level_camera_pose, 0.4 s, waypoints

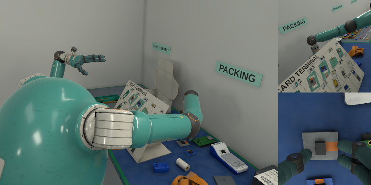R 266 626 993, -3 100 -2, 95 3 32, 35, tips 0 -26 146, 12 25 146, -12 25 146. L -223 278 1111, 89 7 -45, -44 34 -83, 126, tips 0 75 145, 12 -74 147, -12 -74 147. Base. Camera 659, 1 35 94, 100 -4 0
R566656498497600498595503532035t500500500i500500500m500500500 L444569528589507455456534417126t500500500i500500500m500500500 B500500500

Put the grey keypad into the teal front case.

R566660499497600498595503531035i500500501m500500501
